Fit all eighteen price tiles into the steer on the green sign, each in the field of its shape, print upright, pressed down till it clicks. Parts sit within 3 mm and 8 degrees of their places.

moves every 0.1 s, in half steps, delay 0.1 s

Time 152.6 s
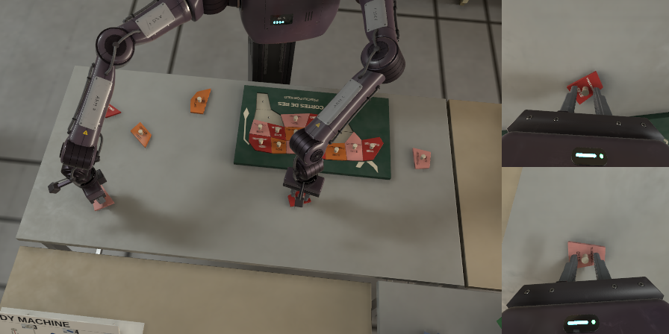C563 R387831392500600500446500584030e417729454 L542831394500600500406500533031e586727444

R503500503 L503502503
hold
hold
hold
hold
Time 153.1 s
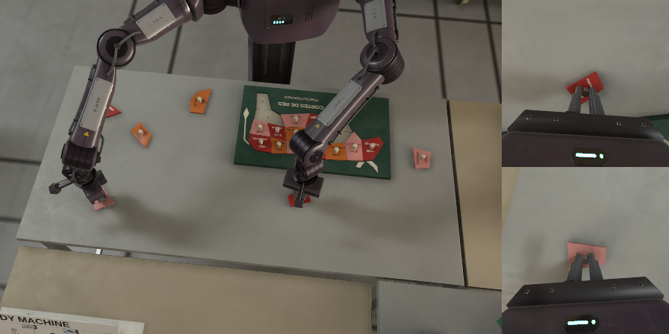C563 R387831392500600500446500584012e417729454 L542831394500600500406500533013e586727445

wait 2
R503490503 L503490503
R503480503 L503480503
R501460504 L502462502
R501446506 L501448504
R503444505 L501446506
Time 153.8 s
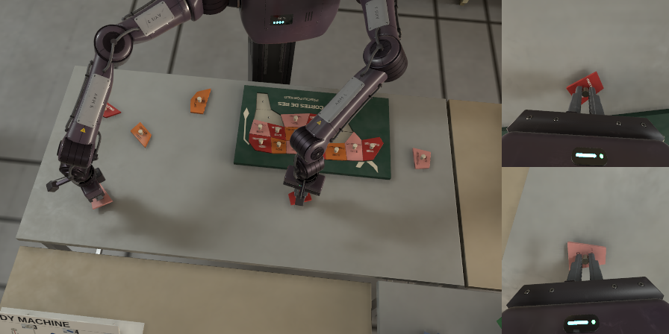C563 R386826391500600500446500584012e416727455 L542826393500600500406500533013e588725444

R503452505 L503454503
R503468503 L502470502
R503484503 L500486502
L500494502
R503496503
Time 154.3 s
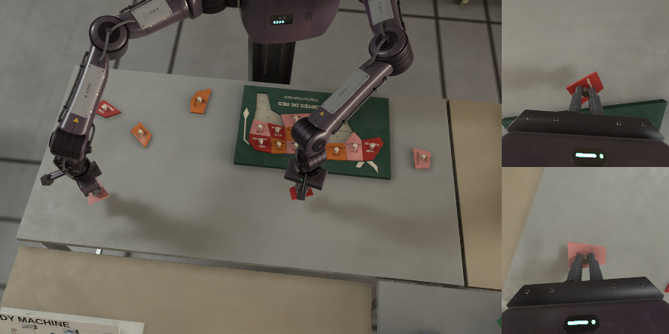C563 R387817392500600500446500584012e414723457 L542817393500600500406500533013e590719445

hold
hold
B499500499
B492504496
B479511489
B466519482
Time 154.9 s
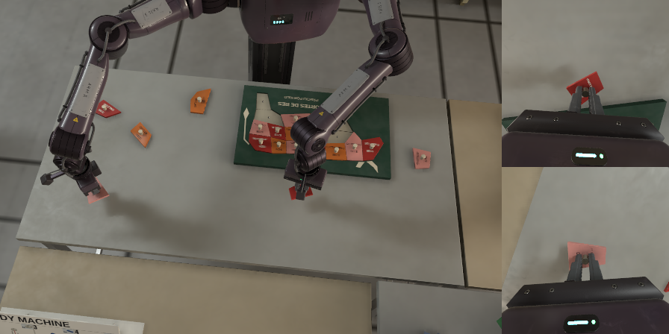C563 R386818394500600501447499585012e414723463 L541818395500600501406500534013e590719448

B458524477
B455525475
B457523477
B466518482
B479512489
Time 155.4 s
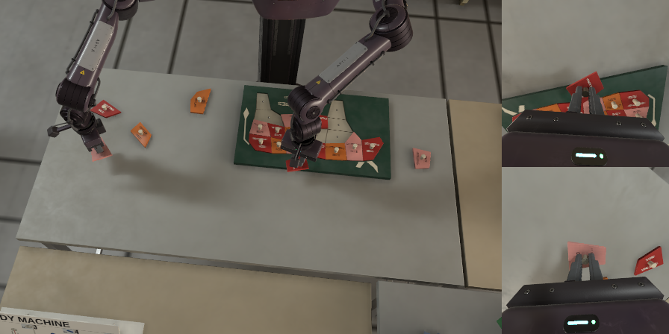C563 R385816430500600499454501589012e417723493 L540816418500600499409500541013e592718464

L501504494
hold
hold
hold
hold
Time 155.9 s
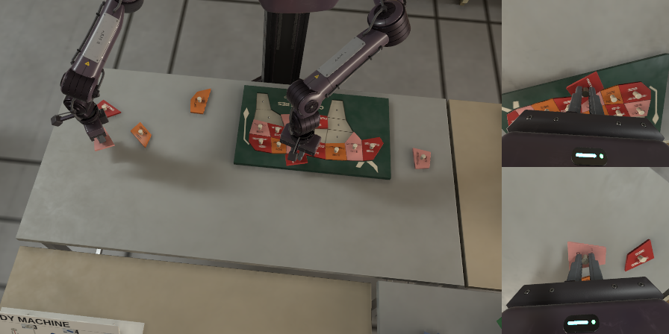C563 R385818436500600501456499590012e419723499 L540818422500600501410500543013e592719469

hold
hold
hold
R502500500500500500500
hold
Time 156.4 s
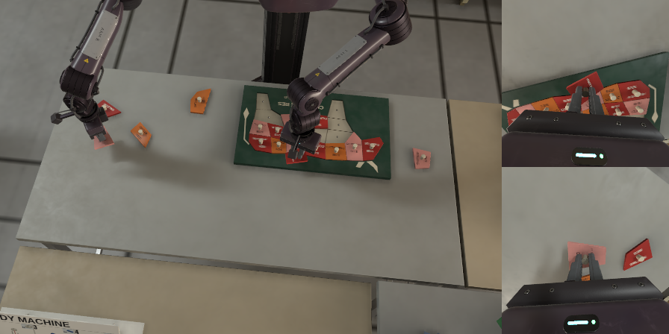C563 R385817437500600500456500590012e419723500 L540817423500600500410500543013e592719469

R507496505 L505496505
R516494509 L513494505
R533496511500502500500 L532496507
R569496515500506500500 L566496510
R601496523500508500500 L597496511
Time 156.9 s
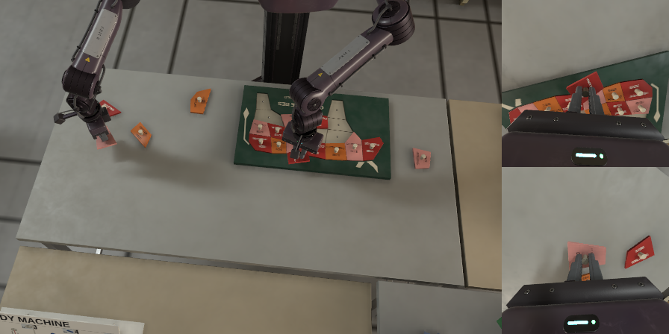C563 R388817438500600500456500590012e417722503 L543817423500600500410500543013e596718468

R623496526500508500500 L618494515
R629496527500510500500 L625496517
R631498528500510500500 L626498515
R631500528500510498500 L622498514
R631500528502510498500e505494485 L622498516e576486536
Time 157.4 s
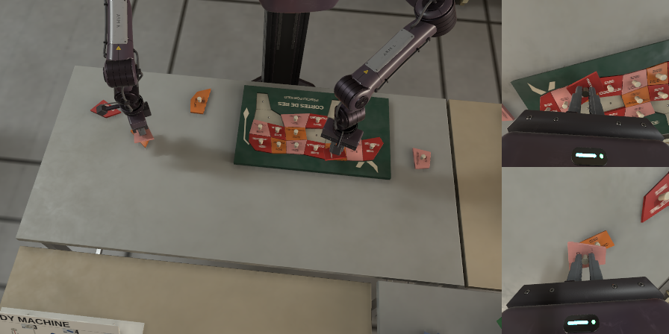C563 R420817444499600500464500593012e413723514 L574816426499600500410500543013e622714473

R631500528502510498500 L624498515e570488540
R631498526500508498500 L626498515e565490543
R631498528500508500500 L627500517e563504545
R631498528500510500500 L624498515e562514548
R631498528500510500500 L624500515
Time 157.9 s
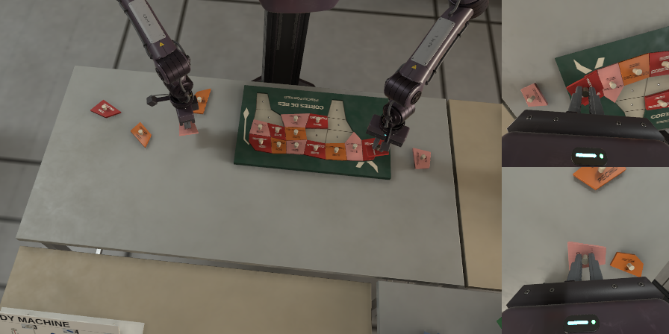C563 R459817452499600500473500596012e417722503 L611816430500600500410500543013e647713489

R629500527500510500500 L620500514
R629500527502510498500e559500415 L607498513e535516537
R629498527502510498500e571500413 L587498511e525518527
R629498527500510500500e585504411 L562500511
R629498529500510500500e600492414 L534498507e502504502
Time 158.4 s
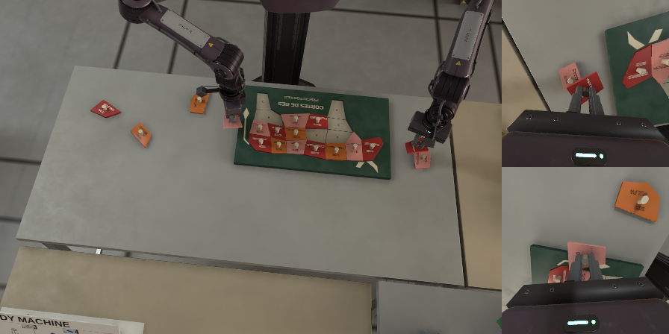C563 R492817458500600500482500598012e429722486 L638816433499600500410499543013e656715498

R627500527500510498500e612488422 L515496503
R626498525500510498500e621496434
R629500527500510498500e629490445
R627500527500510498500e630494459 L497498503
R627500527500510500500
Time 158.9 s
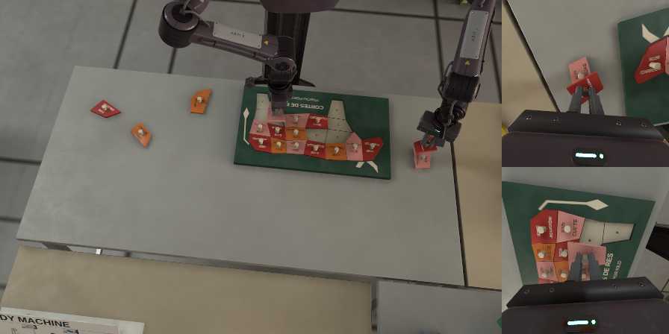C563 R528818465500600500491500600012e460720465 L643816433500600500410500543013e657716500

R627504529500510500500e632518485
R627506527500510498500e631500498
R621508526500510498500e627496511
R610508525498508498500
R589508521500506498500
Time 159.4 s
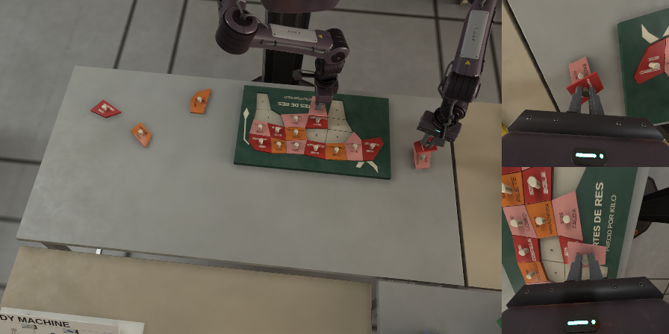C563 R563819471499600500501500600012e496721462 L643816433500600500410500543013e657715500

R561506515500504498500
R532502507
R513500503
hold
R498498502
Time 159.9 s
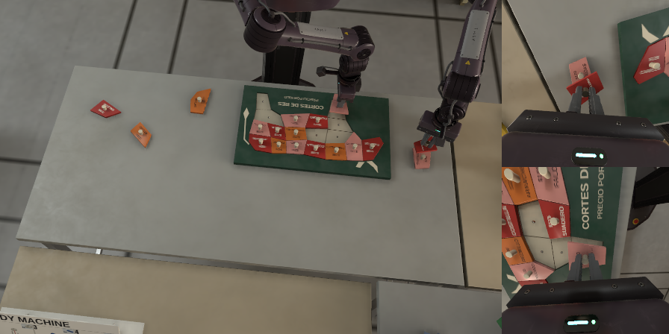C563 R579821475500600500504500600012e511724466 L643816433500600500410500543013e657715500

hold
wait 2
R496498501500502500500
R494500501 L497496503
R492500502500500500500 L494496501
hold
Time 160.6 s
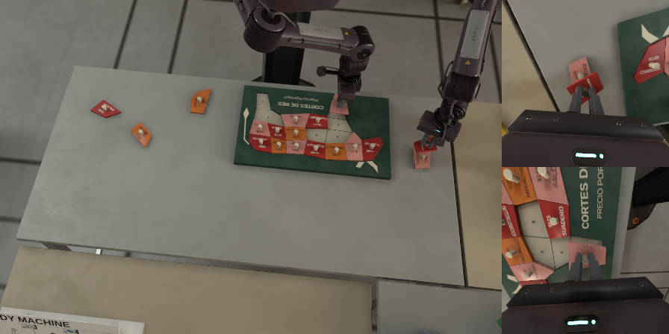C563 R579821475500600500505500600012e511724466 L643816433500600500410500543013e657715500

R496498501 L497498503
hold
hold
R498508502
R498516502
R498520500
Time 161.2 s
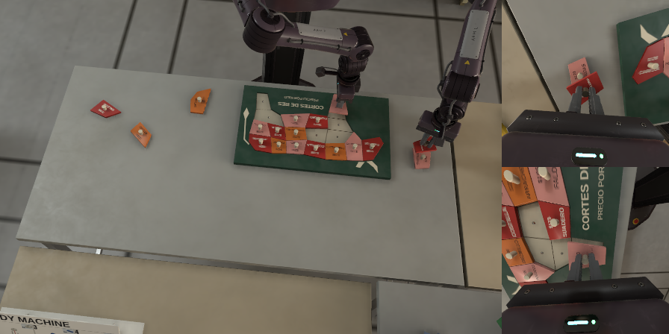C563 R578823475500600500505500600012e511725466 L642816433500600500410500543013e657715500

R498518500
R497512503
R497504503
R498500502
hold
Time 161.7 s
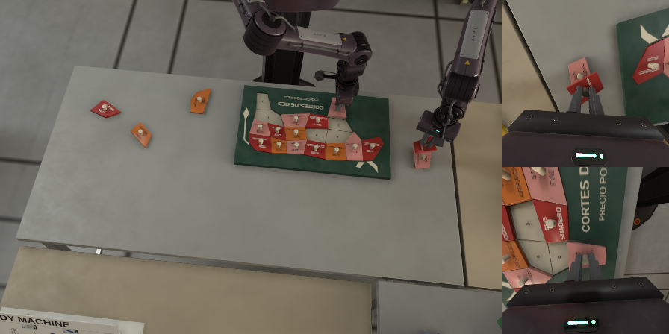C563 R578826474500600500505500600012e511727466 L642816433500600500410500543013e657715500

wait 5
R498500502
R498502502
R498506502
R498508502
R497512503
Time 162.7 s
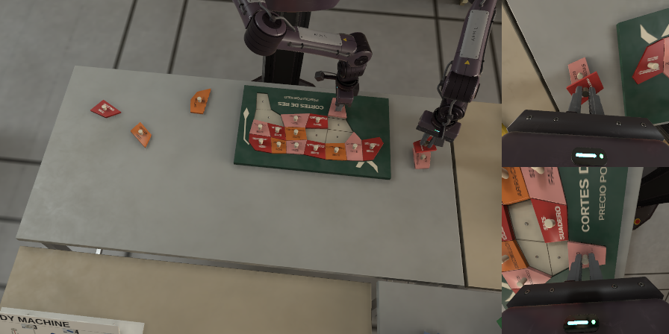C563 R578827475500600500505500600012e511728467 L642816433500600500410500543013e657715500

R497514503
R498518500
R498524500
R498526500
R496520501
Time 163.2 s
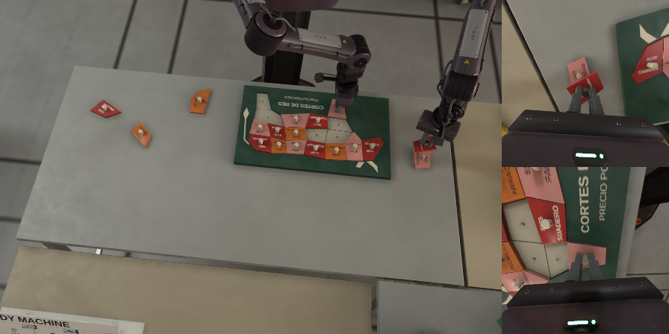C563 R578829475500600500505500600013e512729467 L642816434500600500410500543013e657715499

R496508501
R496498501
R496496501
hold
hold
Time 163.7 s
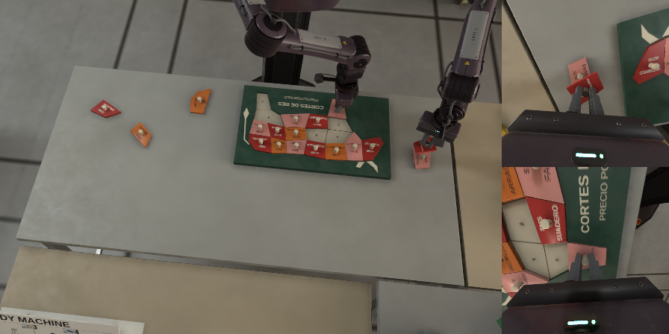C563 R578830475500600500505500600012e511729467 L643816433500600500410500543013e657715500

hold
R496496501500498500518
R496498501
hold
hold
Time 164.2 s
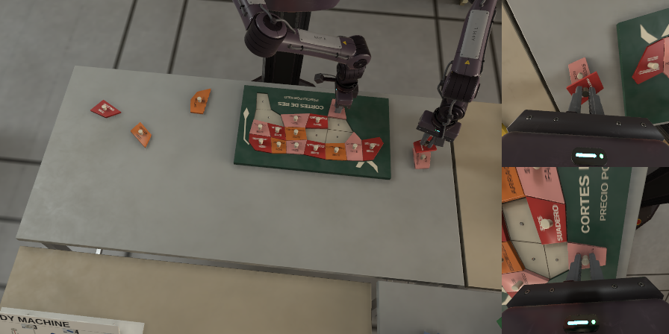C563 R578830475500600500504500600022e511729467 L642816433500600500410500543013e657715500

R498498502
R500494502
R498478502
R497462503
R488460501500498500500
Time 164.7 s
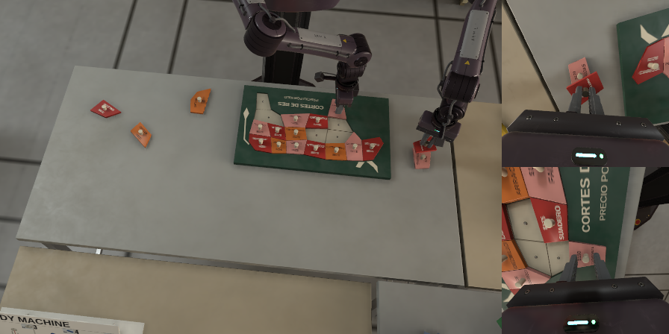C563 R578825475500600500504500600030e511727466 L642816433500600500410500543013e657715500

R473462500500494500500
R440470499500484500500e449470483
R405476495500476500500
R382484495500470500500
R374490497500466500500
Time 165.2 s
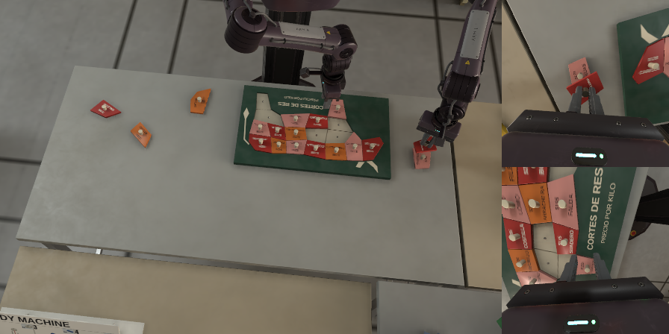C563 R562818473500600500490500599030e498721463 L643816433500600500410500543013e657715500

R372496498500464500500e387472500
R371498502500464502500
R372498506500464502500
R373500508500466500500
R371500508500466500500e383480546
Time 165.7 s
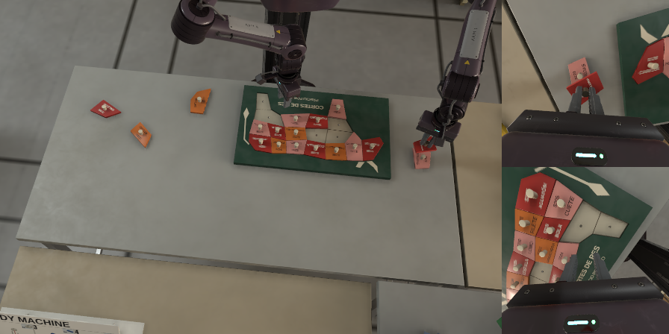C563 R528817474500600500457500590030e466714464 L642816433500600500410500543013e657715500

R369500511500464502500e380484559
R374502514500464500500e374512579
R372506516500466500500e369536603
R369512519500466502500e378542623
R371516520500464502500
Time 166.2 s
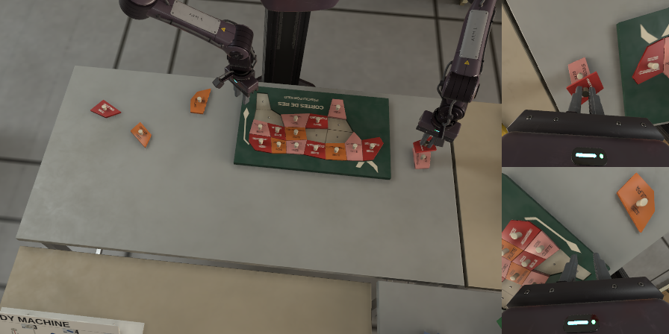C563 R492818477501600500430501571030e430715485 L642816433500600500410500543013e657715500

R380518525500464500500e418538645
R386518523498468500500e441536648
R404518521498474502500
R430514518500480502500
R459510511500488502500
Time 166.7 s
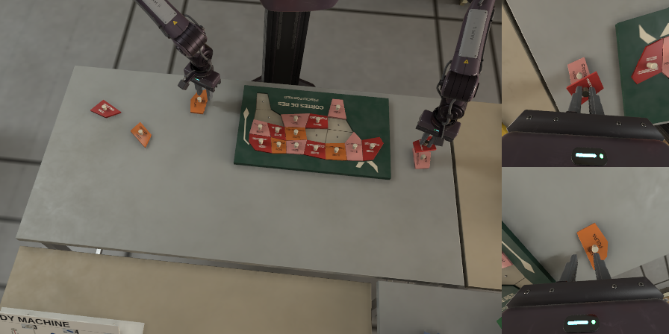C563 R463823483500600500412501548030e410724523 L642816434500600500410500543013e657715500

R480504504500494500500
R494502501
hold
hold
R500498502
hold
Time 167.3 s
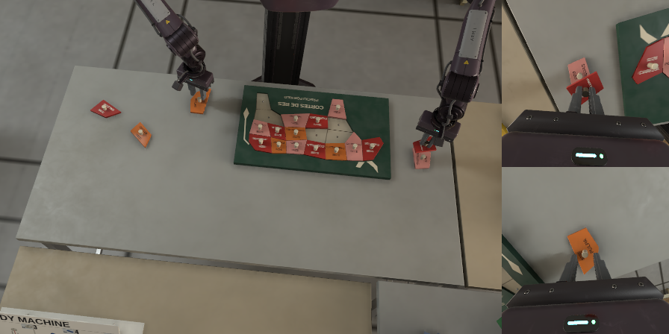C563 R459824483500600500410500545030e409726530 L642816433500600500410500543013e657715500

hold
hold
R502498502
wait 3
R500508502
R500518500
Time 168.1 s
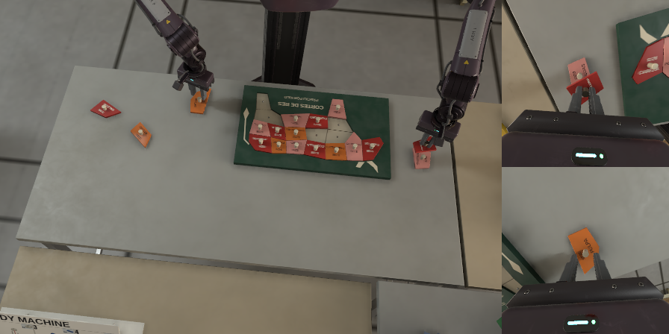C563 R459824483500600500410500545030e409726530 L642816433500600500410500543013e657715500

R500524500
R500526502
R500520502
R500514502498500500470
R500508502
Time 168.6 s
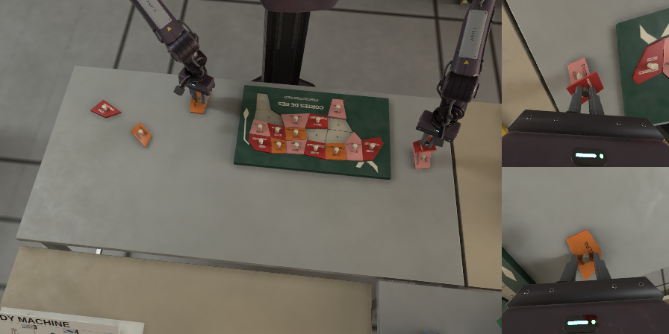C563 R459830483500600500410500545030e410725526 L642816433500600500410500543013e657715500

R499502504500500500500
R500500502
hold
hold
hold
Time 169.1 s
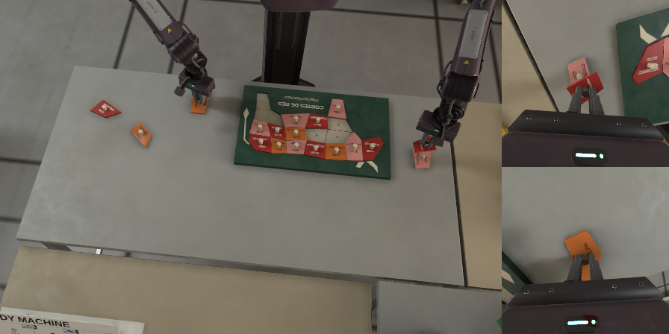C563 R459832483500600500410500545013e410725525 L642816433500600500410500543013e657715500

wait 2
R498488502
R500474502
R506462501500506500500
R516458498500514500500
R537458492500528500500
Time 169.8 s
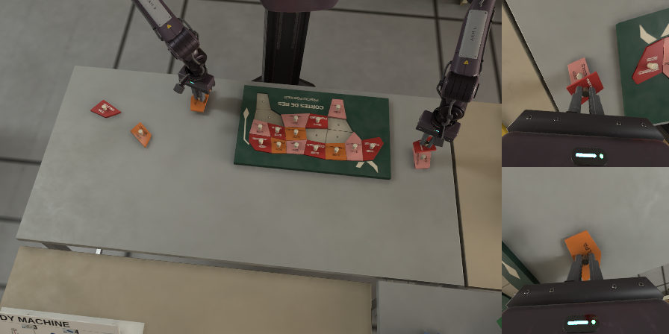C563 R460827483500600500411501546012e410725528 L642816433500600500410500543013e657715500

R558460485500546502500
R573470480500558502500
R582480480502562500500e534492394
R584488481502566498500
R584494481500568498500
